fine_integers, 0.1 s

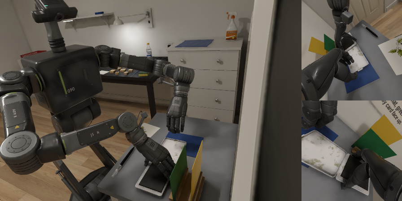R 548 -34 17, 0 0 -100, 98 19 0, 96, tips 16 -12 123, 21 105 125, 4 103 125, -13 103 121, -28 101 104. L 513 140 87, -5 8 -100, -18 98 9, 36, tips 15 -22 125, 21 -72 125, 4 -72 125, -13 -72 122, -28 -75 109. Base. Camera 878 -423 562, -58 68 -45, 79 60 -12
54810,-3376,1709,-19977,-24243,-14,9600,1560,-1216,12300,2087,10460,12460,392,10342,12528,-1251,10263,12121,-2772,10118,10393,51298,14046,8659,2901,-30834,-1268,3550,1506,-2152,12464,2092,-7160,12524,385,-7244,12520,-1272,-7238,12157,-2791,-7494,10923,0,0,0

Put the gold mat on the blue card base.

54802,-3381,1722,-19980,-24242,-9,8425,1460,484,12700,2087,9760,12660,392,9942,12628,-1251,10063,12221,-2771,9939,10529,51295,14038,8672,2902,-30849,-1268,3533,1518,-2163,12510,2091,-7242,12550,388,-7250,12517,-1274,-7232,12160,-2784,-7479,10923,2,-1,0
